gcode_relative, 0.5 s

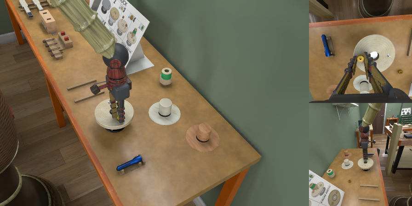R 541 -281 947, 1 -1 -100, 5 100 -1, 22. Camera 208 -961 1790, 41 57 -71, 84 -54 5

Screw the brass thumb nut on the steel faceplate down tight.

G91 G1 X0.3 Y0.1 Z-0.2 A0.5 B-0.1 C-58.9 S12.3
